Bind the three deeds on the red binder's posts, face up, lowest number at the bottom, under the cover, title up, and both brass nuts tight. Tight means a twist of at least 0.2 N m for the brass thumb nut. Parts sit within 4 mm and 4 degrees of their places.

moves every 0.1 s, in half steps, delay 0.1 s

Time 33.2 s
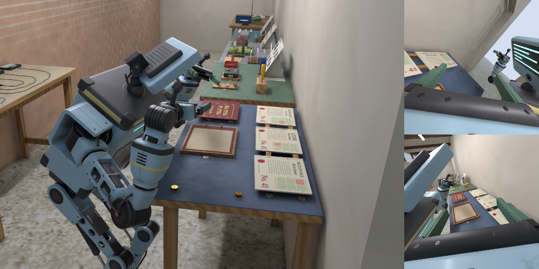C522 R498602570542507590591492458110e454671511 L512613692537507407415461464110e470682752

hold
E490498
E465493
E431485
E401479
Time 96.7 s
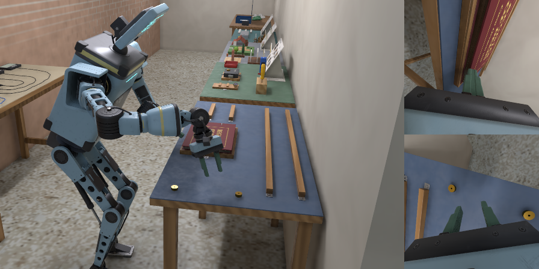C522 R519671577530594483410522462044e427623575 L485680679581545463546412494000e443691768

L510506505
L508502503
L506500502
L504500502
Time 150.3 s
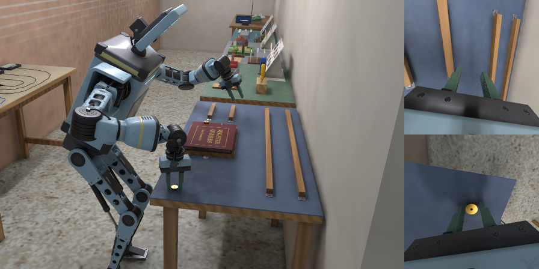C522 R483690579500600500403500476027e410619560 L556663778545589503584459464044e482650823

hold
hold
R500494500
R500484502
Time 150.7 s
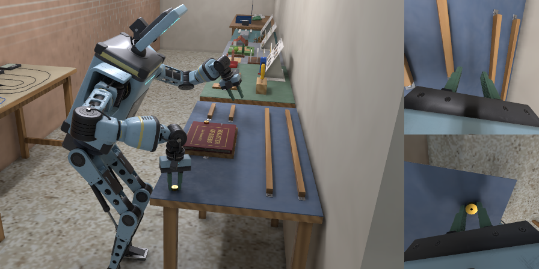C522 R483690579500600500403500476025e410619560 L556663778545589503584459464044e482650823

R505472514500492498500
R512466537498482496500
R522468567494472494500
R534476594491460491500e554504500
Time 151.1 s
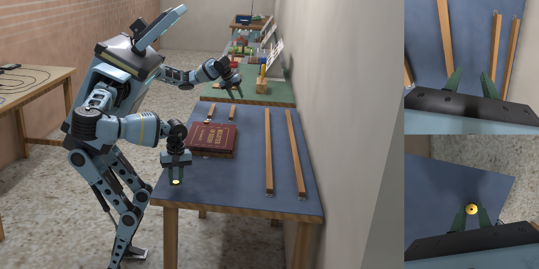C522 R484685583502600499405502470025e411619560 L556663778545589503584459464044e482650823

R543484611491452485500e571510507
R546484617489450481500e579512511
R542488618491450481500
R544484617493450480500
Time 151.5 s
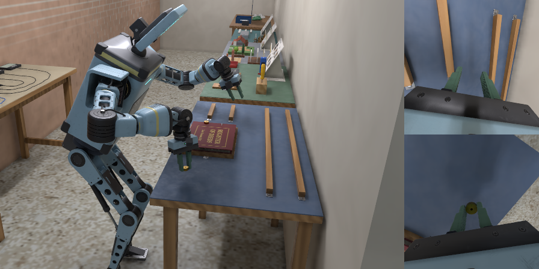C522 R493681605513599494420507440025e425621562 L556663778545589503584459464044e482650823

R542486620493450484500
R542486622495450488500
R540486622495450492500e606506553
R540488622496450496500e604500561
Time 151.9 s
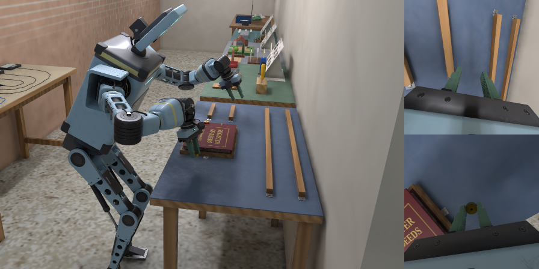C522 R502677631527596496449511414025e446625568 L556663778545589503584459464044e482650823

R538488622496450498500e599500570
R538490622496450498500e591500576
R538490620496450498500e584498583
R538490620496450496500e576494589
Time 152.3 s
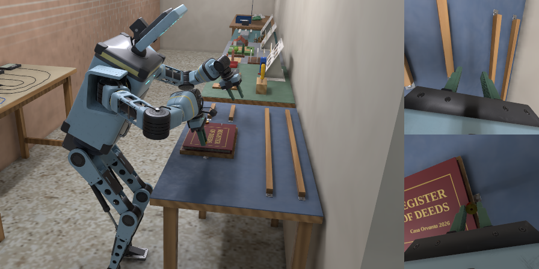C522 R511675657529596503485508401025e468625584 L556663778545589503584459464044e482650823

R536490620494450498500
R534492620492450505500
R534492618489450511500
R534492618487450515500
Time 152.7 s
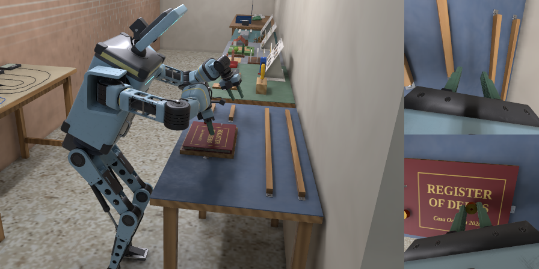C522 R520673683525596509523503403025e485623605 L556663778545589503584459464044e482650823

R532492614485452517500
R529492610485454519500
R527494602487456517500
R526494592489460513500
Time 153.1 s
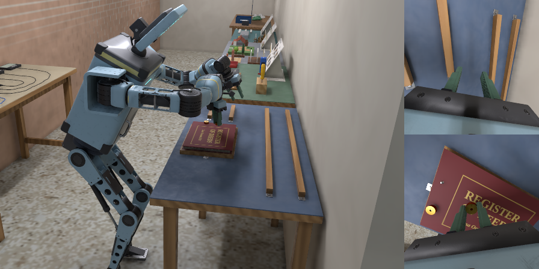C522 R527671708509599505556499417025e494621634 L556663778545589503584459464044e482650823

R523494575493466509500
R516494555496476506500
R512496533498486502500
R507498514498494500500
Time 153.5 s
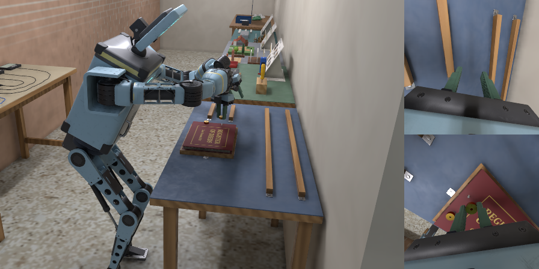C522 R532670725500600501575500434025e493619658 L556663778545589503584459464044e482650823

hold
hold
hold
hold
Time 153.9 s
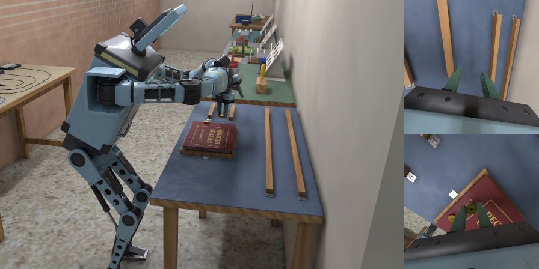C522 R533670727500600500577500437025e493618661 L556663778545589503584459464044e482650823

R500508500
R500514500
R500522500e500504500
R500526502
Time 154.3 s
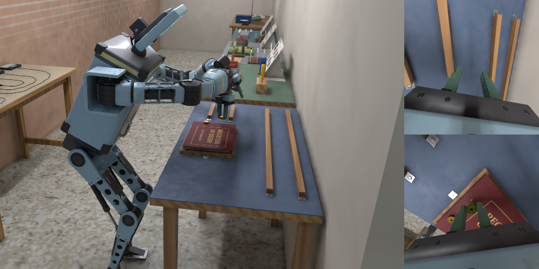C522 R533672727500600500577500436025e493619661 L556663778545589503584459464044e482650823

R500526502
R498522500
R500516500
R500514500
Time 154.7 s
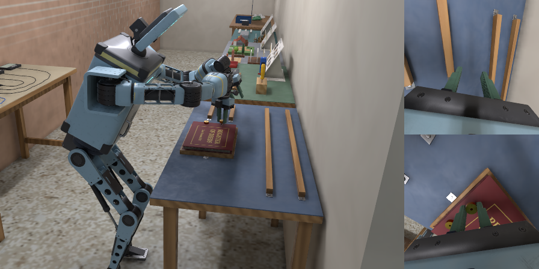C522 R532678727500600500577500436025e493621662 L556663778545589503584459464044e482650823

R500510500
R500506500
R500502500
hold
hold
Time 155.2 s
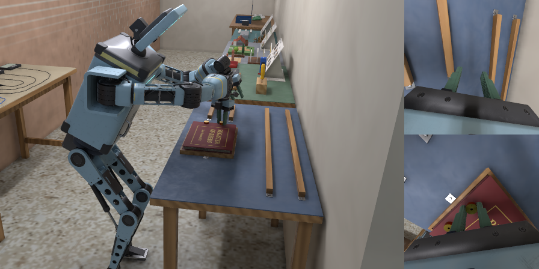C522 R532679727500600500577500436025e493623662 L556663778545589503584459464044e482650823

R500504500500546500500
R500504500502592498500
R500504500502610498500e502502500
R500502500500612498500
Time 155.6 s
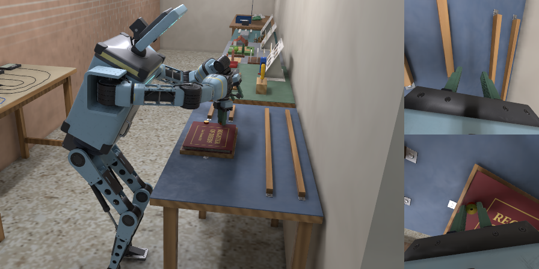C522 R532679727500600501543500410025e493623661 L556663778545589503584459464044e482650823

R500502500500614498500
R500502500502614498500
R500502500502612498500e502502504
R500502500500612498500
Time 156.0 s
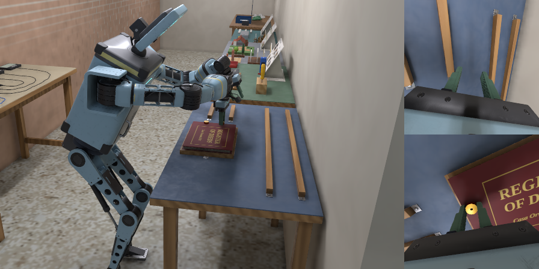C522 R532679727500600500461501408025e493624661 L556663778545589503584459464044e482650823

R500502500500612498500
R500502500502612498500e500504500
R500502500502612498500
R500502500502612498500
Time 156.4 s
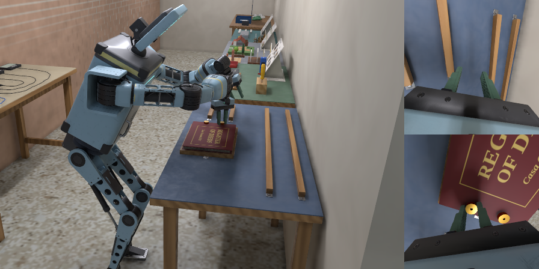C522 R533680727500600500406500467025e492625662 L556663778545589503584459464044e482650823

R500502500502612498500e500504498
R500502500502612498500
R500502500502614498500
R500502498502608498500e502506500
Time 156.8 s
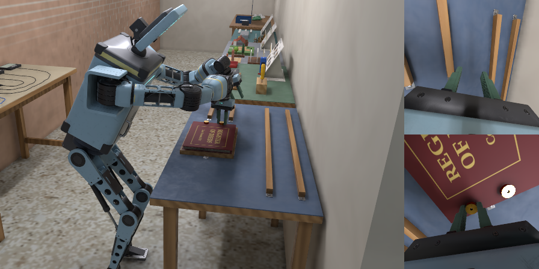C522 R533680727500600500413500548025e492626662 L556663778545589503584459464044e482650823

R500502498500580498500
R500502500500552500500
R498502500500540500500
R498502500500538500500
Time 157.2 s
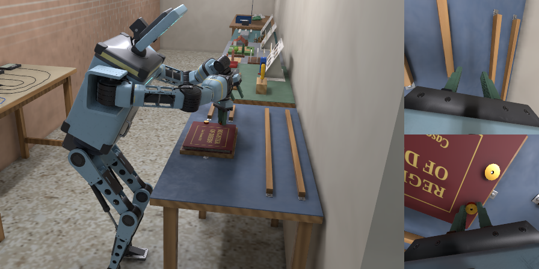C522 R533680727500600500451500587025e492627662 L556663778545589503584459464044e482650823

R498502500500538500500
R498502500500542498500
R498502500500566498500e500500498
R498502500502594500500
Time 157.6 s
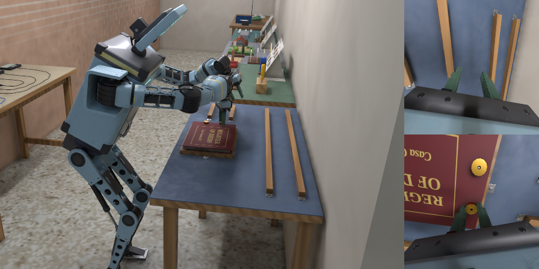C522 R533680727501600500481500598025e492628662 L556663778545589503584459464044e482650823

R498502500502610500500
R498502500502612498500e500508500
R498502500500612498500
R498502500502612500500
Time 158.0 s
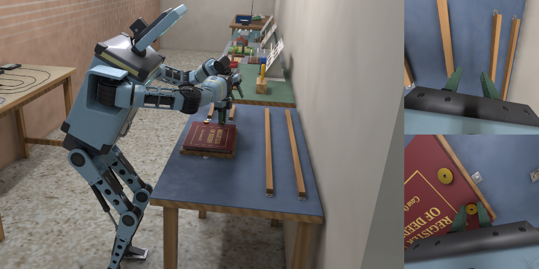C522 R533680727501600500558500582025e492629662 L556663778545589503584459464044e482650823

R498500500502612498500e500508498
R498500500502612498500
R498500502502612498500
R498500502502604498511e498508502
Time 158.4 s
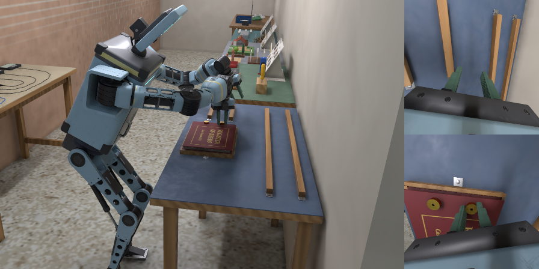C522 R533680727500600500599500511025e492630662 L556663778545589503584459464044e482651823

R498500502502566498500
hold
R500502498500504500500
R500500500500492500500
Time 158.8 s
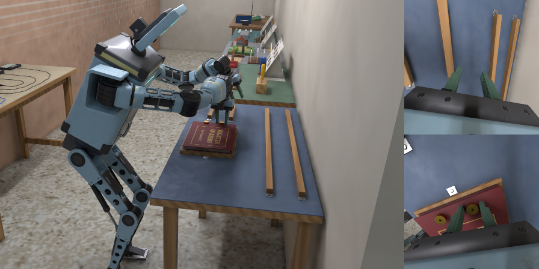C522 R532680727500600500596500472036e491632663 L556663778545589503584459464044e482650823

R500500500500452500500
R502500500500410502500
R502500498498392502500
R500500500498388502500e502484498
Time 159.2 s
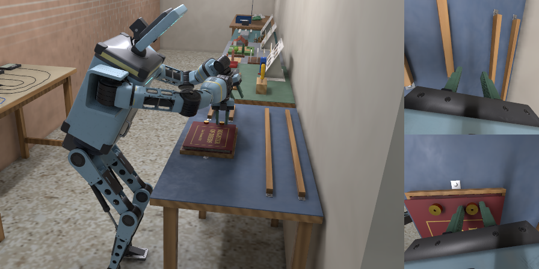C522 R533680727500600500599500516036e491631662 L556663778545589503584459464044e482650823

R500498500500388502500
R502498500500388502500
R500500500498388500500
R498500500498388500500
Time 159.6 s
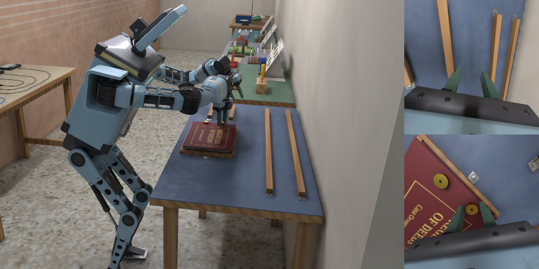C522 R533680727500600500554500584036e492629662 L556663778545589503584459464044e482650823

R500500500500388502500e502488498
R500500500500388502500
R502500500498388502500
R500502500498388502500
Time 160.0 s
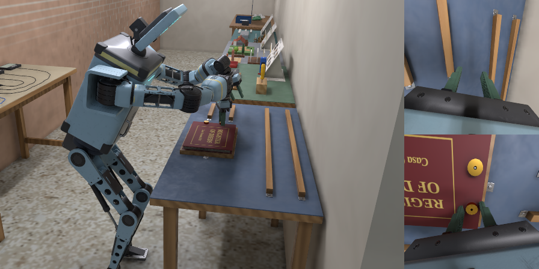C522 R532680727500600501473500596036e492627662 L556663778545589503584459464044e482650823

R500498500500388502500e502492496
R500498500500388500500
R500500500498388500500
R500500500498388502500
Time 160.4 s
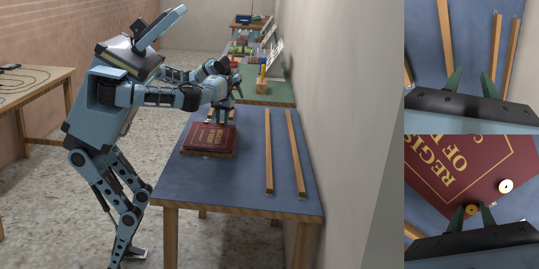C522 R532680727500600501410500544036e492626661 L556663778545589503584459464044e482650823

R500500500498388502500e500490498
R500500500500388502500
R500500500500388502500
R500500500498388500500
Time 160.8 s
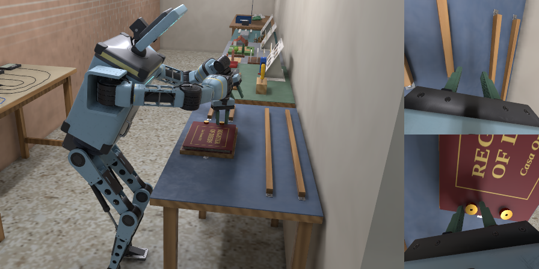C522 R532680727500600500407500463036e492625662 L556663778545589503584459464044e482650823

R500500500498388500500e500492498
R500500500500388502500
R500498500500388502500
R500500500500388502500
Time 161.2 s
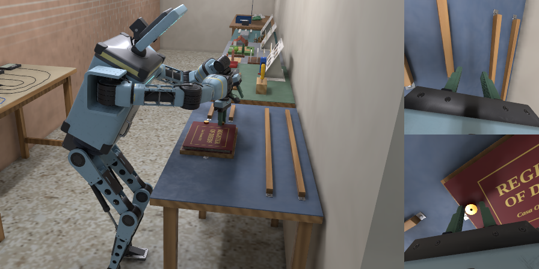C522 R532680727500600500466500406036e493624661 L556663778545589503584459464044e482650823

R500500500498388500500e500492500
R500500500498388500500
R500498502500388502500
R500500500500396502500
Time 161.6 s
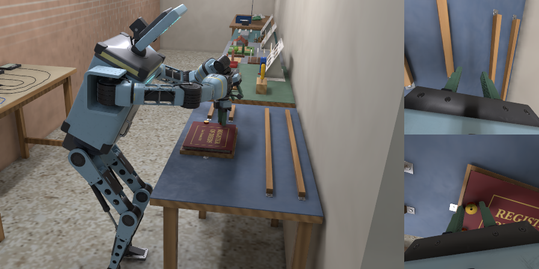C522 R532679727500600500547500412036e493623661 L556663778545589503584459464044e482650823

R500500500500436500500
R500502500500476500500
hold
R500500500
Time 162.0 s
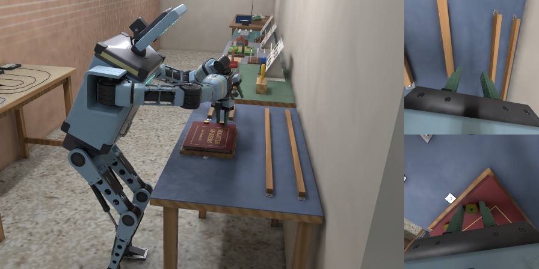C522 R532680727500600500578500437036e493623661 L556663778545589503584459464044e482650823

R500500500500502500464
hold
hold
hold
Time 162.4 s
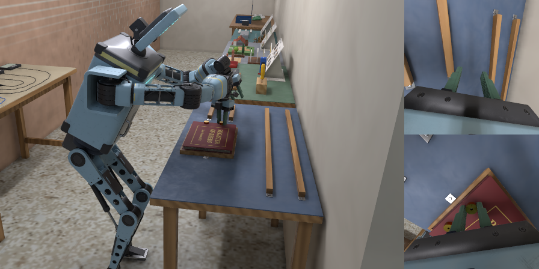C522 R532680727500600500577500437025e493623661 L556663778545589503584459464044e482650823

R500500500500508500500
R500500500500546500500e500494500
R500500500500588500500
R500500500500608498500
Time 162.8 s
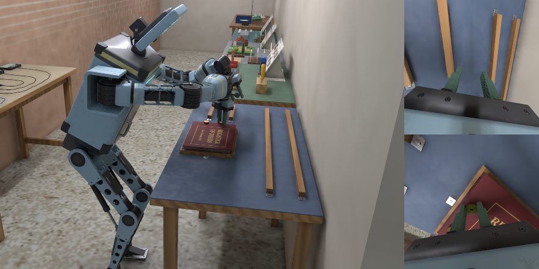C522 R532680727500600500561500420025e493623661 L556663778545589503584459464044e482650823

R500500500500612498500e500500500
R500500500502612498500
R500500500502612498500
R500500500500612498500
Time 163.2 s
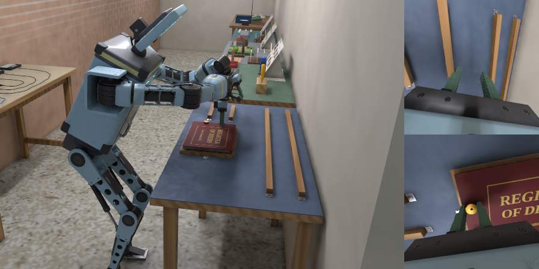C522 R532680727500600500482500402025e493623661 L556663778545589503584459464044e482650823

R502500500500614498500e498500502
R502498500502614498500
R502498500502612498500
R502498500502612498500e500502500
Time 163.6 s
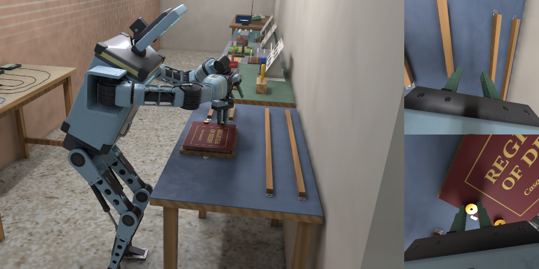C522 R532680727500600500414500449025e492624662 L556663778545589503584459464044e482650823

R502498500500612498500
R502498500500612498500
R502498500500608498500e500502498
R500498500500582496500
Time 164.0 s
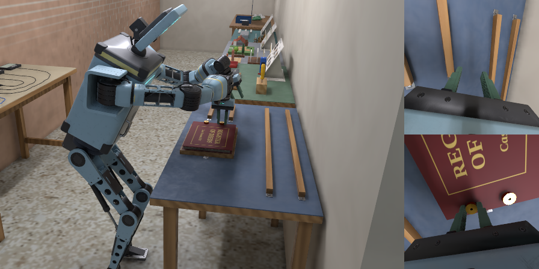C522 R533680727499600500404499529025e492626662 L556663778545589503584459464044e482650823

R500498500500552496500
R500498500500540498500
R500498498500538498500
R500498498500536498500
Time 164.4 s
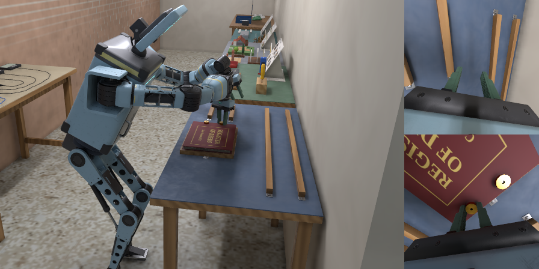C522 R533680727500600500424500565025e492626662 L556663778545589503584459464044e482651823

R500498500500542500500
R500498500500568498500e498498498
R500498498502596498500
R500498498502608498500
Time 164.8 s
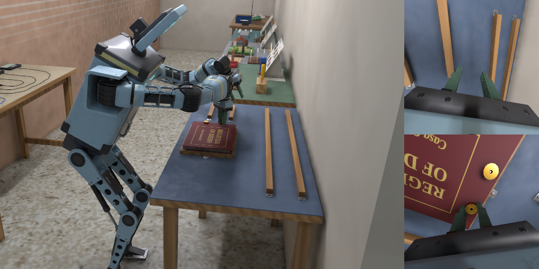C522 R533680727500600500459500591025e492627662 L556663778545589503584459464044e482650823

R500498498500606500500e498506500
R500498500500582500500
R498498500500554500500
R498498500500540498500
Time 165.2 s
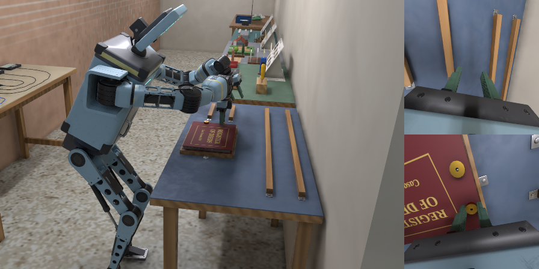C522 R533680727500600500526500597025e492628662 L556663778545589503584459464044e482650823

R498498500500536498500
R498498500500536500500
R498498500502542500500e502496498
R498498500502568500500
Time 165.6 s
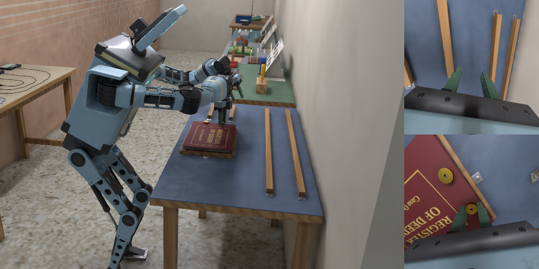C522 R533680727500600500552500585025e492629662 L556663778545589503584459464044e482650823

R498498500502596498500
R498498500502610498500
R498498500502612498500e500506500
R498498500502612498500
